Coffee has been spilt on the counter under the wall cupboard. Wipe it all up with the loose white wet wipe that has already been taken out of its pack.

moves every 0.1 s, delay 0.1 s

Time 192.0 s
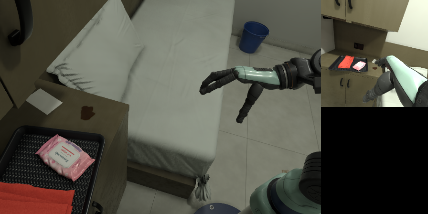C550 R553607344450582471417464541096t515488623i521606624m504606625r487607622l472604602e679569294

hold
Rt507504501i500503499m500501500
Rt537527501i501509496m500509499r500504499
Rt558557487i503525486m500522495r499513495l497504497
Rt549581467i505530479m500538483r497528485l494509493
Rt509586453i504527478m500535479r496531480l490516486
Rt485560464r496521484l491516485
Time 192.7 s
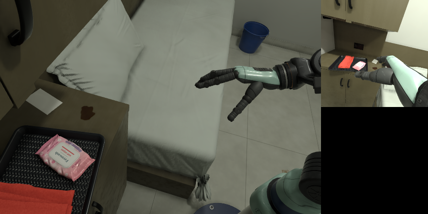C550 R553607344450582471417464541073t574541612i524627613m504631619r486622616l469607601e679569294

Rt481531481m501509491r498511489l494511489
Rt487512492i501505494r499504495l497505494
Ri501505494l499503496
R495505502501500500500t496502499i501504496l499502497
R488512504502499499500
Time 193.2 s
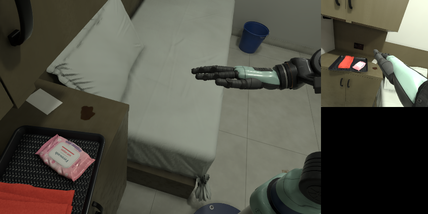C550 R553607344450582471417464541029t557603574i526640601m505653602r483645597l461621587e679569294

R475522509504498499500i500503496
R462531513505498498500i500502497
R452536517507498498500i500500499
R447538519507498498500
R445536521507498498500
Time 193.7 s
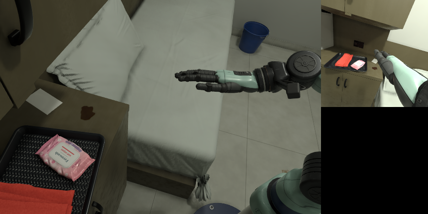C550 R542616348452584474415463538030t556603574i527644596m505653602r483645597l460621587e669563304

R443535521507498499500
R442532521507498499500
R442531522506498499500
R441529522506498498500
R441529522506497498500
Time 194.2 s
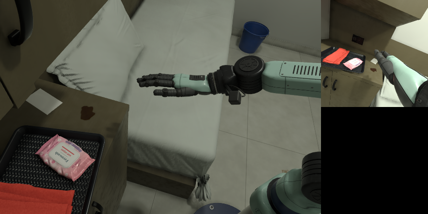C550 R519630357455587481413462531030t556603574i527643596m505653602r483645597l460621587e643558319

R440528522506497499500
R440527522506498499500
R440527522506498499500
R440526522506498499500
R440526522506498499500
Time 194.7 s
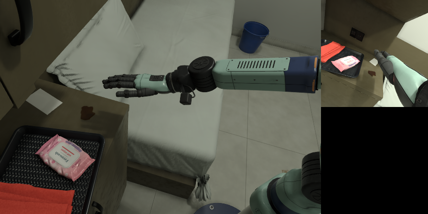C550 R494642366459590487411463524030t556603574i527643596m505653602r483645597l460621587e615562331

R440525522505498499500
R439525522505498499500
R439525522506498499500
R439526522506497499500e443541511
R440526522506497499500e444546508
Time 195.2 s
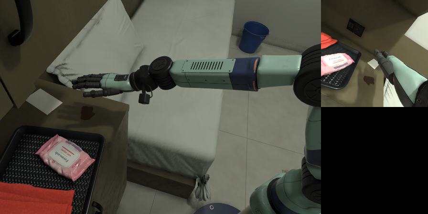C550 R469654376461592492409463518030t556603574i527643596m505653602r483645597l460622587e591574339

R440527522506497499500
R441527522507497499500
R445526519507497499500
R454523517506498499500
R464518513505498499500
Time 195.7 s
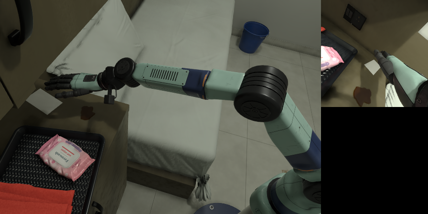C550 R445665385464593499407464511030t556603574i527643596m505653602r483645597l460622587e568596342

R475513509
R484509505
hold
hold
R499499501
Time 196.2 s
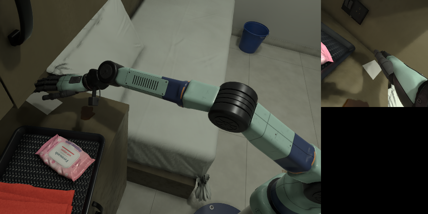C550 R434671388465594502407465507030t556603574i527643596m505653602r483645597l460622587e560610344

hold
hold
R500515502
R500531503
R500544503
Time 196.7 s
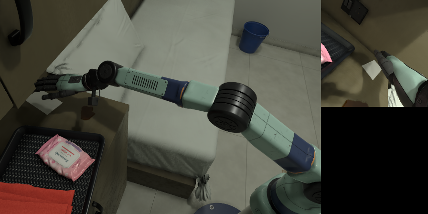C550 R434671389465594502407465507030t556603574i527643596m505653602r483645597l460622587e560610345

R500546502
R500539502e495517507
R500531501
R500520500
R500514500
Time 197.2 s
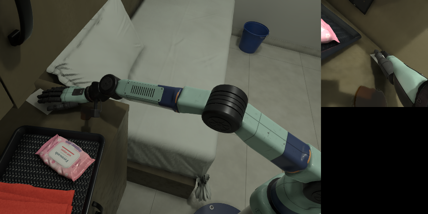C550 R434688390465594502407465507030t556603574i527643596m505653602r483645597l460622586e558617348

hold
hold
Rm499499502
Ri500499501m499498503
Rr500499501
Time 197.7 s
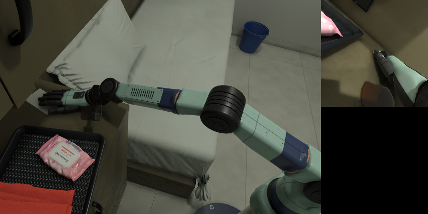C550 R434691390464593502407464507031t556603574i527644596m505655600r482645597l460622586e558618349

Ri500499502
R505503500m500497503
R513503499m500497504
R526504497r500499502l500501498
R539503496i501498502m500496505
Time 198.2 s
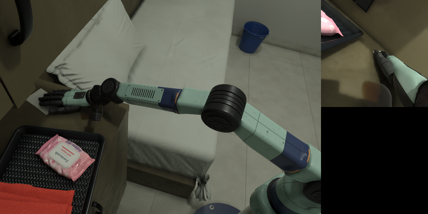C550 R435691390464593503407464507031t556603574i526644596m504655600r482645596l460623586e558617350

R548502494m499497503
R553501493i501498503
R554501492m499496504l499502498
R555501491m500496504
R553501490m500496504r499499501l500502497
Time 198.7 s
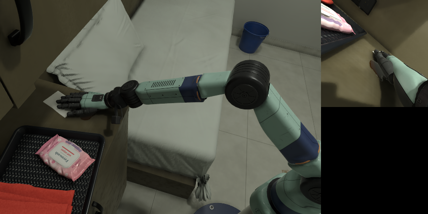C550 R453691388464593503407463508030t556603574i527644597m504654601r483645598l460622587e572601360

R550501490i500499501
R549501490i500499500r500500499l500500499
R552501491i500499500l500499501
R553501489i500499500
R551501485i500499500
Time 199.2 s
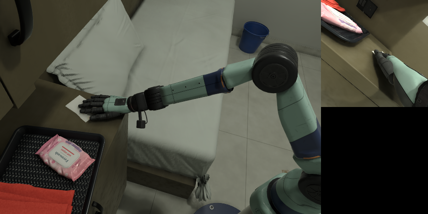C550 R473690385464593502407464507028t556603574i527642599m504652603r482644598l460623584e585589362

R540501481i500499499r500501500
R523501480i500499498m500499501
R501502483i501503493m500500501
R479503488i501503492m501500500
R462504497i501504495r500501499
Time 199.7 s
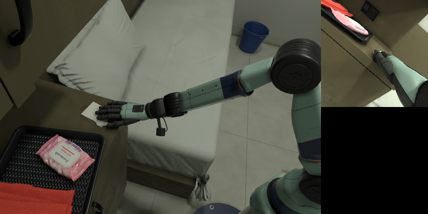C550 R487690378464593502407464507028t556603574i526641598m504652603r482645597l460622585e589581354

R451505504i500503499
R453506512i500499504r500501498
R462507518i500498503
R481507520i500498503m499497505
R502506518m499496505
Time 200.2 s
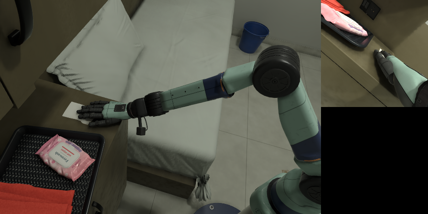C550 R470691380464593502407464507031t556603574i527645595m505655599r483646596l460622585e582589359

R523505512i499498503
R541504504m498495506r499500498
R550504495i499498503
R552503486r499501497
R541502481i500497503m499496504r499501497
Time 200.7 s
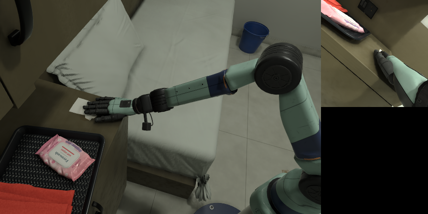C550 R477691384463593503407463507031t556603574i526644596m504655601r483645597l460622585e585587359

R524501479m500496503r499502496
R502502483i501498501m500496502r499503494
R480504487m501496502r500502497
R463506495m501497501
R452507503m501497502r501498503
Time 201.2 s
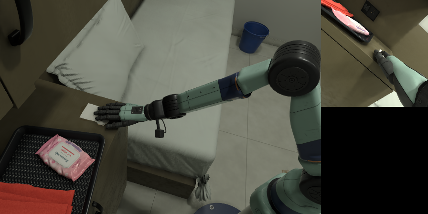C550 R485691377463593503407463507030t556603574i526643597m503654601r481647594l460622585e587582353

R454508511
R462508518m501496504
R481508520i500497504m500496505
R502507518m500496505r500498503
R524506512i499496506m500496506r500497503
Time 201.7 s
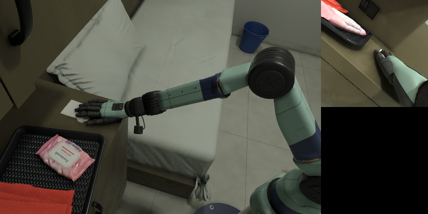C550 R468692381463593502407463507032t556603574i528645594m505655598r483647595l460622585e580591359

R541505503m499495508
R551504495i499494507m499493509
R552503486i499495505m499492509r499496504
R541502482500500497500i499495505m500492509
R524503480i499495505r500497503
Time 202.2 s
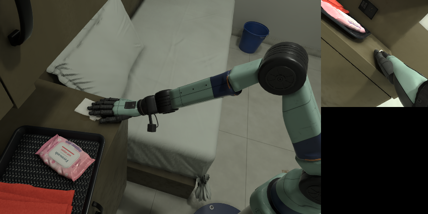C550 R481692383462593503408462507031t556603574i527644596m504655600r482645597l460622585e586585357

R502504482r500498503
R481505487i501496505m501493507
R464506494
R452508503
R449509509i501497503m501494506r500499501
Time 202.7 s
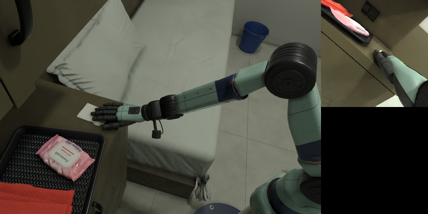C550 R481691377462593503408462507029t556603574i526643598m504653602r482644599l460622585e585583352

R450510511
R451510512r500499501
R451510514
R449511517m500493508r500499501
R449511519
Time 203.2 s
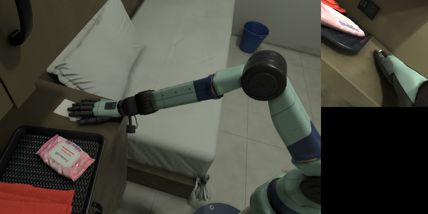C550 R460692381462592503408462506030t556603574i527644596m505654601r482645597l460622585e577596361

R454513516
R462513511i499495505m500492509
R471512507
R481512505m500491510r500498503
R489511502i499494507m499490510
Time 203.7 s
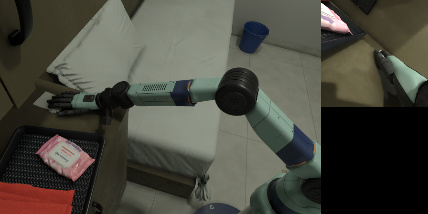C550 R441692388461592503408461507031t556603574i527644595m505655600r483646596l460622585e565611358

Rr500497503
Rm499490510
R503512499m499490510
hold
Rr499498502
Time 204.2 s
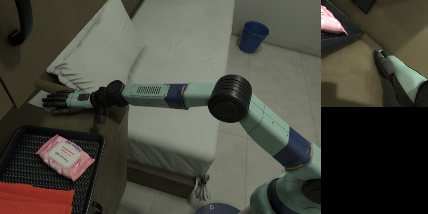C550 R437692389461592503408460507030t556603574i527644596m505654601r483645597l460622585e562614356

R504511499
R505502499499500494500i499494506
R508489498m499490510
R517471497499500494500
R527455495499500495500m500492508r500501500
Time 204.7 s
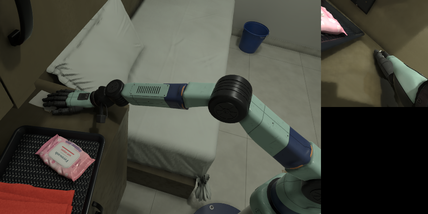C550 R438691389462592503408462507028t556603574i526641599m504652603r482643599l460622585e562613354

R539446494i501503498m500498502r501502499
R548447492500500497500i501505495m501507494r501501499e537440481
R556454491500500497500m501508492
R561460490m500506493
R565467489r500499500
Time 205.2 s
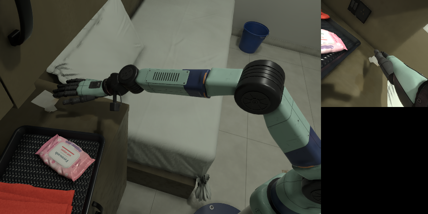C550 R453672387466594503406466507028t556603574i527642598m504651605r483643600l460622585e574592348

R567471489r499503496
R569475489499499498500
R570478489e555462483
R571481488
R570483488500500498500r500503496
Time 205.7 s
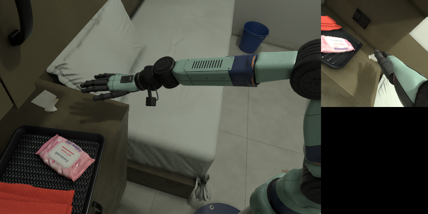C550 R480659383468595503406467507030t556603574i527643597m504653602r482642602l460622585e597572344

R563486490
R553490491
R540493494
R529496495
R517498497
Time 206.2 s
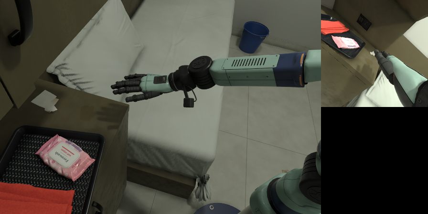C550 R505654379469595503405469507030t556603574i527643597m504653602r483642601l460622585e616562336

hold
hold
hold
hold
hold
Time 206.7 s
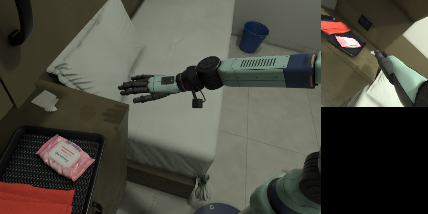C550 R509653378469595503405469507030t556603574i527643597m504653602r483642601l460622585e619561334

hold
hold
hold
hold
hold
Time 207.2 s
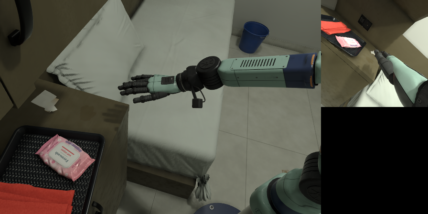C550 R509653378469595503405469507030t556603574i527643597m504653602r483642601l460622585e619561334

hold
hold
hold
hold
hold
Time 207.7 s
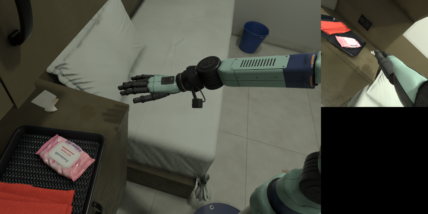C550 R509653378469595503405469507030t556603574i527643597m504653602r483642601l460622585e619561334

hold
hold
hold
hold
hold
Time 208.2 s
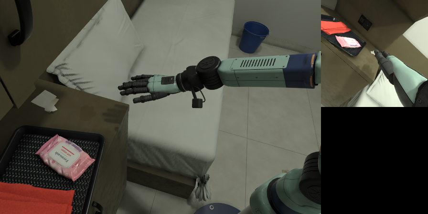C550 R509653378469595503405469507030t556603574i527643597m504653602r483642601l460622585e619561334

done
